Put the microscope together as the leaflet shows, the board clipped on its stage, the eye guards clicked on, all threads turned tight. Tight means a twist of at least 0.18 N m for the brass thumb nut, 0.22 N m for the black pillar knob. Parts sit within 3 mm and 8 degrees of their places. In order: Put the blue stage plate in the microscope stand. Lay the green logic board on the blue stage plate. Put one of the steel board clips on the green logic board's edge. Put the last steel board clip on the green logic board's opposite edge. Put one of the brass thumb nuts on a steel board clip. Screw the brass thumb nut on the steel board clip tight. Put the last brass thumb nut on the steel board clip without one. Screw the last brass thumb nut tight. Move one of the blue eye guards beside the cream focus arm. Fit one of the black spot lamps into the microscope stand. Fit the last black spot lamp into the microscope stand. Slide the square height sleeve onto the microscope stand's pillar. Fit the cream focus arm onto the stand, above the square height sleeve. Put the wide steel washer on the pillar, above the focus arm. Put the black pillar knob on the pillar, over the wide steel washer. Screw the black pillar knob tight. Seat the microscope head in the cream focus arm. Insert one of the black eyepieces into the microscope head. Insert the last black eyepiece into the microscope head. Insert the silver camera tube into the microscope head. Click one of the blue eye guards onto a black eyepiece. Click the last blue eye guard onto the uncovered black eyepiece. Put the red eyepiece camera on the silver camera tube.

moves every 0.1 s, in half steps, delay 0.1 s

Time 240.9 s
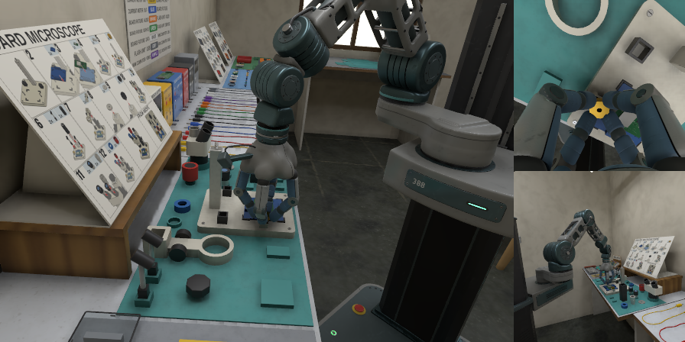C526 R514596400500600500531500595018t500481656i519500657m500519657r482500657e556481431

hold
hold
hold
hold
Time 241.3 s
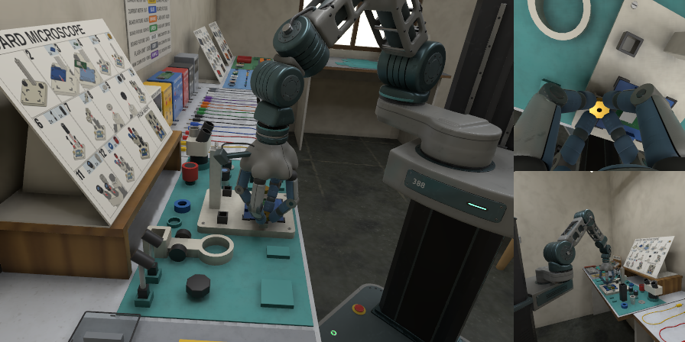C526 R514596400500600500538500593018t500481656i519500657m500519657r482500657e556481431

hold
R500494500t500527483i459500467m500457466r542500466
hold
hold
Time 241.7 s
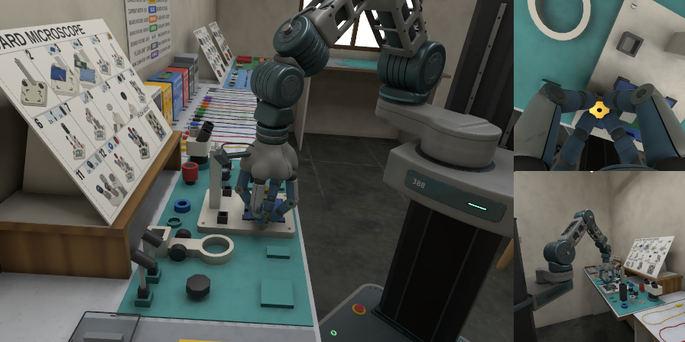C526 R514596400500600501538499592018t500481656i519500657m500519657r482500657e556481431

hold
hold
hold
hold
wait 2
